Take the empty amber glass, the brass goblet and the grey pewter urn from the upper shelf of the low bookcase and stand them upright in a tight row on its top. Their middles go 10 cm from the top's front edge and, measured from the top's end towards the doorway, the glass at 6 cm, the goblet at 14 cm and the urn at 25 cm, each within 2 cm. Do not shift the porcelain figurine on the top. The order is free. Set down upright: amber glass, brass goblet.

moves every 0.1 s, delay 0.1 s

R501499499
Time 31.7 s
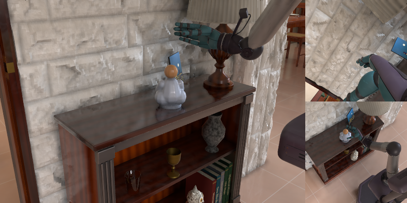C522 R520537514401488489489495599096t515488623i521606624m504606625r487607622l472604602e601474453

hold
Ri501500500r500489501l500498501
Ri502500500m501500500r500458494l502476507
Ri502500500m502500500r502437467l506446496
Rm502500500r503451448l507440468
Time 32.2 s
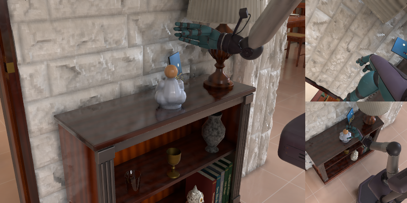C522 R519537514401488489489495599096t515488623i523605624m505606625r487575620l473588608e601474453

Rl505463455
Rl501490466
Rl500500486
Rt500501500i500499500m500499500r500500495l500501494
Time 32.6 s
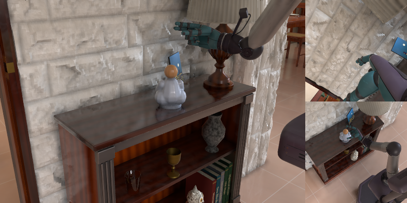C522 R519537514401488489489495599096t515488623i523606624m506606625r490540571l478538564e601474453

R503504498t500505501i500493501m500495500
R505511496500501498500
R507523492500501496500t500506501m500495500
R510534487500502494500t500506501i500498500m500498500
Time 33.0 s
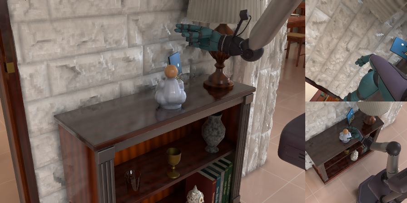C522 R520539513401490489490495599093t515493624i523599625m506602625r490540566l479539560e600475454

R512545484499502493500t500516502i500492501m500493500r500501498l500500498
R515551481499503491500t500499500i501500500m500498500r500501500l501500500
R515556480499503491500t500496499
R515557479500503490500r500500501l500500501
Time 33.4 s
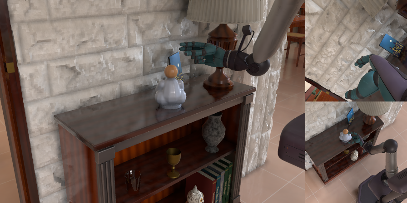C522 R524556508400499492492497600081t515500625i524596626m506597625r490541566l479539559e596478459

R514558480500502490500
R514557481500502490500
R513558483499503490500e464538532
R511559484499503490500e461544530
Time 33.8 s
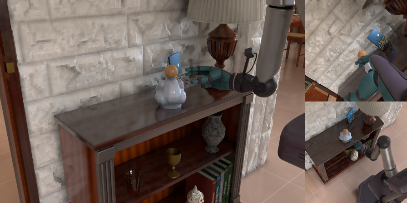C522 R529577501401511495495498600087t515496624i524598625m506598625r490541566l479539560e586487471

R509560486500503490500
R508561488500503490500
R506561490499503490500
R505561492499503490500
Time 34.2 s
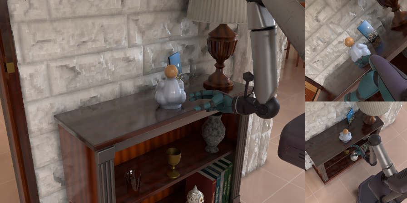C522 R532600496403524499499499600087t515496624i524598625m506598625r490541566l479539560e573503482

R502561494499503491500
R501562495500502491500e474555512
R500562497500503490500e476553506
R500562498500503490500
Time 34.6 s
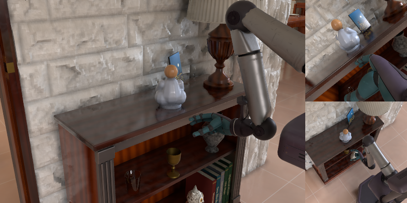C522 R532622494406535502502500600087t515496624i524598625m506598625r490541566l479539560e563524489

R499562498499503490500
R499562498499503490500
R496561499499503489500
R492560500499503489500e489542494
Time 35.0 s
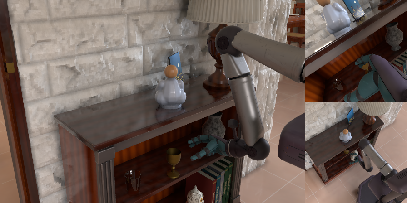C522 R532645494411546505506500600087t515496624i524598625m506598625r490541566l479539560e557543490

R484558503499503490500e488536491
R475554505500503491500
R463545508500502494500
R454536512
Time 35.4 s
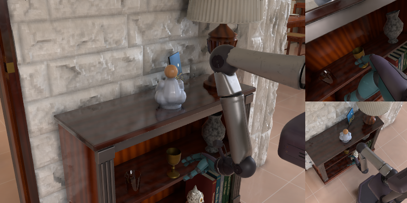C522 R525666495417556508509500600087t515496624i524598625m506598625r490541566l479539560e553557488

R449526514
R449519514
R455512512
R464508509
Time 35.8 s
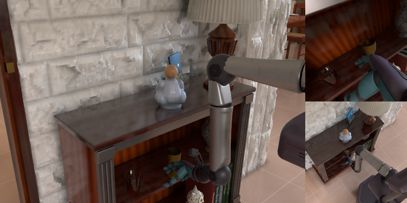C522 R507676500418557508509500600087t515496624i524598625m506598625r490541566l479539560e550564484

R478504506
R490502503
hold
hold
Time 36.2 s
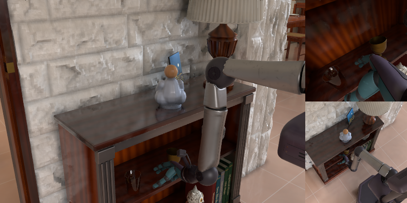C522 R499678502418557508510500600087t515496624i524598625m506598625r490541566l479539560e549565482

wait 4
R501498500
hold
hold
hold
R492501500
R482504501
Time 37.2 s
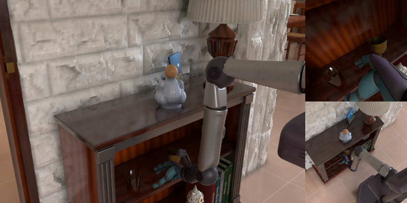C522 R500678502418557508510500600087t515496624i524598625m506598625r490541566l479539560e549565483

R471506502
R466507504t500506500i500495500m500495500
R462507504
R462508503t500506500i500495500m500495500
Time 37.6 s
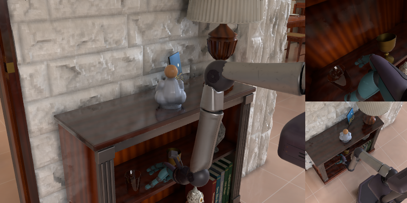C522 R491680503418557508510500600085t515497624i524597625m506597625r490541566l479539560e548568480

R466507503t500504500i500496500m500495500
R473505503t500506500m500497500r500500499l500500499
R484502502t500502500i500498500m500498500r500499500l501500500
R493500501
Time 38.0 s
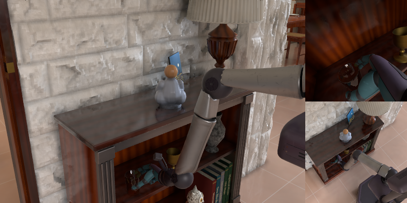C522 R478683505418557508509500600071t515504624i524590625m506590625r490541566l478539560e546573476

hold
Rt500505500i500495500m500495500
hold
Rt500505500i500495500m500495500
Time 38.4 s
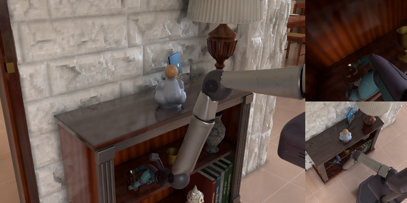C522 R476683505418557508510500600068t515506624i524588625m506589625r490540566l479539560e546574476

Rt500505500i500495500m500495500
Rt500505500i500495500m500495500
Ri500495500m500495500
Rt500501500i500499500m500499500
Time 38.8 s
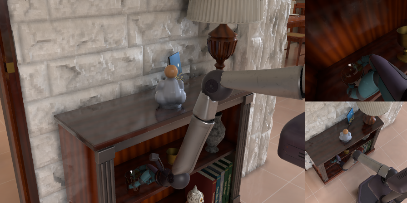C522 R476683505418557508510500600055t515512624i524581625m506582626r490540566l479539560e546574476

Rt500507500i499497500m500497500r500501499l500500499
Rt501514499i499494500m500494499r500500497l500500497
Rt501518498i499492499m500492498
Rr500500497l501500497
R501496500t501518497i499491499m500490498r500500497l501500497
R501493500r500500497
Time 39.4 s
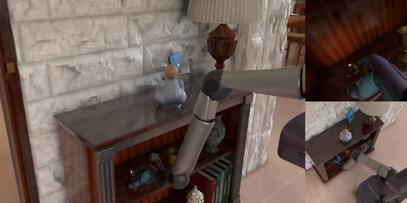C522 R476683505418557508510500600052t515513624i524580625m506581625r491540563l479539557e546574476

R502488500r500500497l500500498
R504486500r500500497l500500498
R503489500
R502494500r499501498l500501498
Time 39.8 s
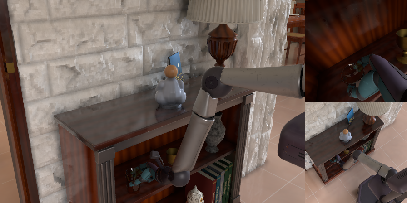C522 R476680505418557508510500600051t515514624i523579625m506581625r491540559l479539554e546571476

hold
R501498500
Rr500501499l500501499
R502498500
R509498499e499497500
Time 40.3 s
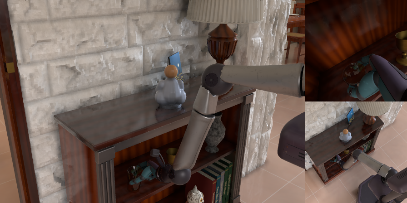C522 R477679505418557508510500600051t515514624i523579625m506581625r490541557l479541551e546569477

R519497498r500502499l500501500e499494501
R534497496e503491507
R547495494
R557494489500500499500
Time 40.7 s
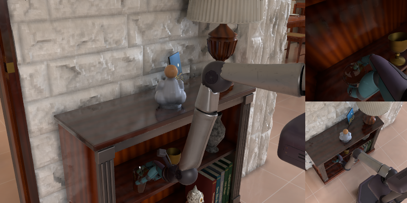C522 R485679504418557508510500600051t515514624i523579625m506581625r490543556l478542551e546567478

R561493484
R562491480500499498500
R560487478
R553476477500499498500
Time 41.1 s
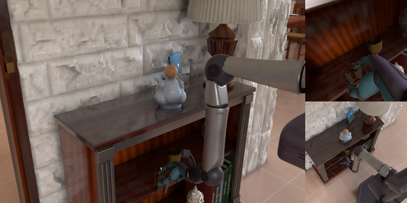C522 R506676498420559508509500600051t515514624i523579625m506581625r490543556l478542551e549563482

R543464476500498498500
R524450478e499456498
R507442481500499498500e500444494
R493437484500499498500e501435488
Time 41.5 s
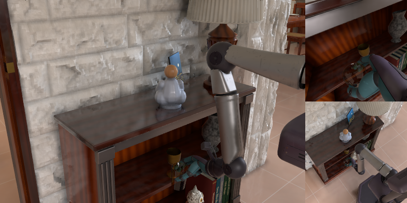C522 R520663490421561506508500600051t515514624i523579625m506581625r490543556l478542551e550554484

R487435485
R485435486500499499500
R484435486500499499500
R484436486500499498500
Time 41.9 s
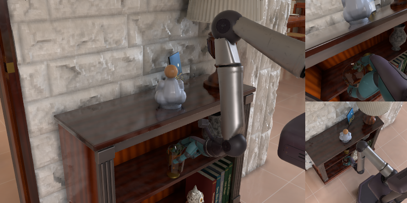C522 R515640484422563506507500600051t515514624i523579625m506581625r490543556l478542551e551530479

R484436486500498498500
R484436486
R484435486500499499500
R481436487499499498500
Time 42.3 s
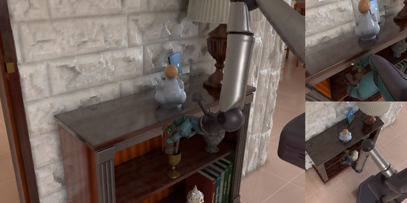C522 R509618480424565504505499600051t515514624i523579625m506581625r490543556l478542551e560506470

R476439488
R466446491500499498500
R456455494500498498500
R446468500500498498500
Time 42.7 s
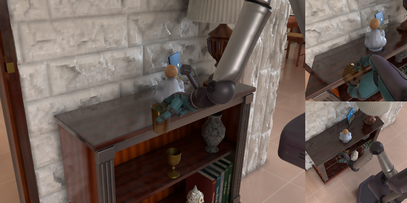C522 R499597476425567504504500600051t515514624i523579625m506581625r490543556l478542551e573487458

R440480504500498498500
R437492507500499498500
R436500509500499498500
R436504510
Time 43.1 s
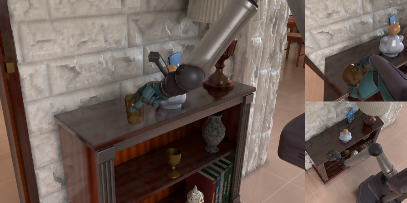C522 R477591477427569502502500600051t515514624i523579625m506581625r490543556l478542551e571487455

R437505510500499499500
R442506510500499499500
R449508509
R463514507
